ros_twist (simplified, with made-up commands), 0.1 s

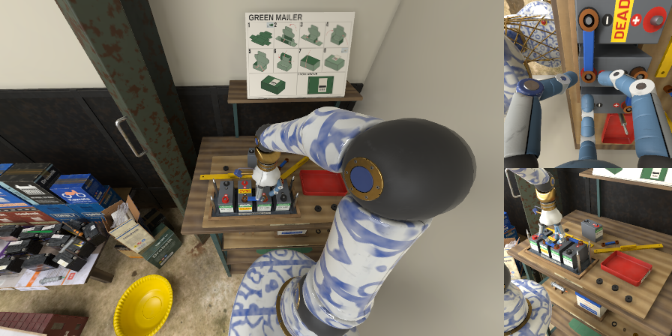R 394 88 996, -1 -1 -100, 87 -50 0, 31, tips 0 -24 146, 20 12 147, -20 11 146. Base. Camera 19 148 1549, 67 -3 -74, -4 -100 0

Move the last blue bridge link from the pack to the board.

twist: {linear: {x: 0.003, y: -0.004, z: -0.036}, angular: {x: 0.00, y: 0.00, z: 0.00}}
gripper: {position: 0.031}
thumb: {thumb_x: 0.000, thumb_y: 0.000, thumb_z: 0.000}
index: {index_x: 0.000, index_y: 0.000, index_z: 0.000}
middle: {middle_x: 0.000, middle_y: 0.000, middle_z: 0.000}
cmd_vel: {linear: {x: 0.000, y: 0.000}, angular: {z: 0.00}}
